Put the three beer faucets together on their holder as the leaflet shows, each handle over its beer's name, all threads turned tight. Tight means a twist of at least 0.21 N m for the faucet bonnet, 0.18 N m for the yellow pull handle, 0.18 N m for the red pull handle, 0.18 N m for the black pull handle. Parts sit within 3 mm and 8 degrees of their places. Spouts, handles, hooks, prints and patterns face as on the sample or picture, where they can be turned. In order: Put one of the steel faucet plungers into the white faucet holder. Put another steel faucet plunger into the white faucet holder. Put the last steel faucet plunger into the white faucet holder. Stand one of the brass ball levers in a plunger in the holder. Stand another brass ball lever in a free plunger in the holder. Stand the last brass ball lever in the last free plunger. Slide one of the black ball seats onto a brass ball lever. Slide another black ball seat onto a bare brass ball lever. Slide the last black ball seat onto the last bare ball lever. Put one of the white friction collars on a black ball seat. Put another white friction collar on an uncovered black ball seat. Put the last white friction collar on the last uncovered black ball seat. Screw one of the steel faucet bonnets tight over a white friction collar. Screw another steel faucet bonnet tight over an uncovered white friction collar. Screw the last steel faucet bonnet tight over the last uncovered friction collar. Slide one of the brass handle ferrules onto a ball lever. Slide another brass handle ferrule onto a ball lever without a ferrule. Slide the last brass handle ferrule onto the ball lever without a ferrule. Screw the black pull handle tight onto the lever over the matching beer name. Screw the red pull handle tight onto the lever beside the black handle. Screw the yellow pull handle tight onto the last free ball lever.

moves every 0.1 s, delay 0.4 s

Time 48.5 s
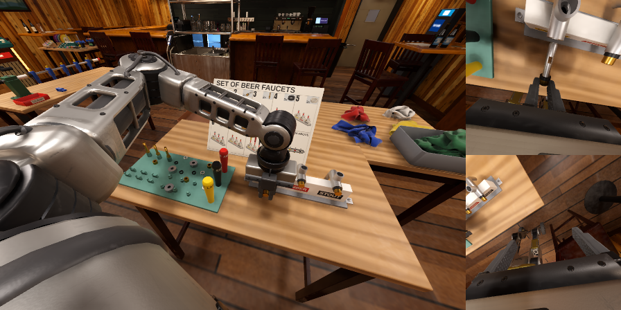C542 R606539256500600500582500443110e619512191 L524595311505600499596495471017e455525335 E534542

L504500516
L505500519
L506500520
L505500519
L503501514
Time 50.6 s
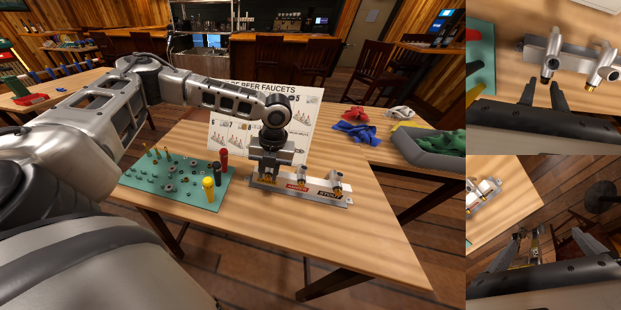C542 R606540256500600500582500443110e619512191 L526591326506600498595494471029e452524335 E534542

L451494520500500502500
L452494520501500502497
L452495520
L452496520
L451497520500500502500
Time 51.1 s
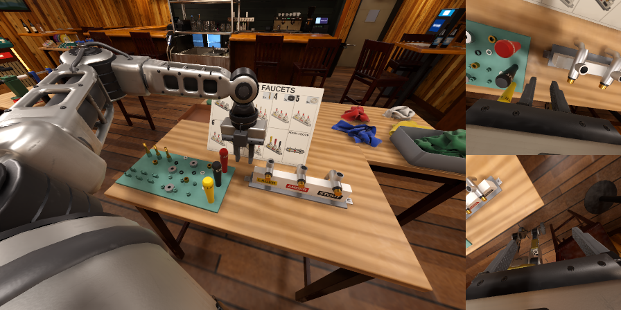C542 R606540256500600500582500443110e619512191 L507582334505600498596494472029e435522331 E534542

L452498521
L452500521
L451503520
L452506520501499502497
L453509520
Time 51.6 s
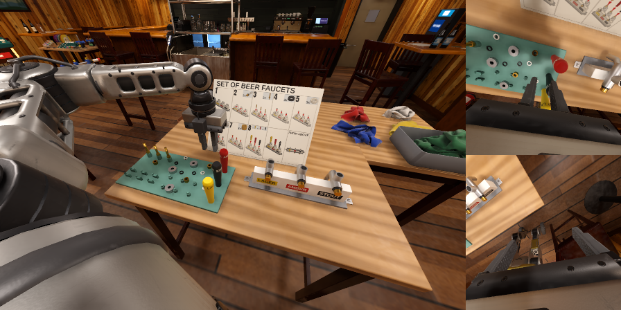C542 R606540256500600500582500443110e620512191 L480580345503600499596497471026e413526321 E534542

L453513520
L455515519500500501500
L458515517500500502500
L468513514
L481511508
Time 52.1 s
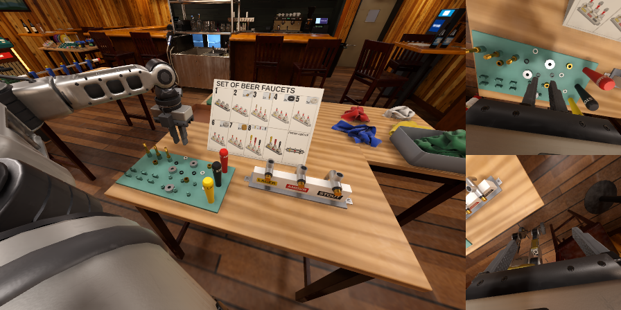C542 R606540256500600500582500443110e619512191 L453583356502600500596498472023e400530309 E534542

L491508504
L497505501
L500503500
L500502500
hold
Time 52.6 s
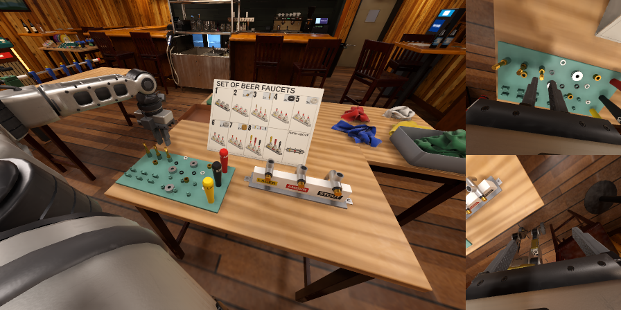C542 R606540256500600500582500443110e620512191 L436590364500600499596500472023e396532304 E534542

hold
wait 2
L500506500
L500512499
L500514499
L500513499
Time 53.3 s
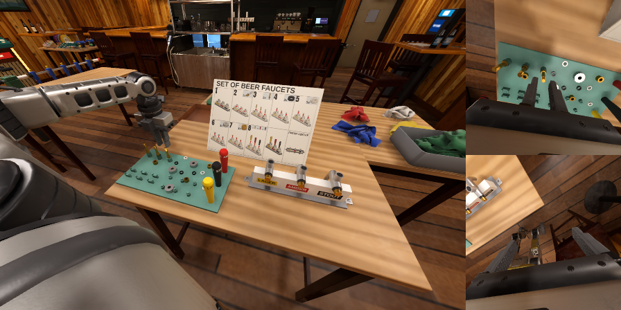C542 R606540256500600500582500443110e619512191 L436591364500600500596500472023e396532304 E534542

L500509499
L500506500
hold
hold
hold
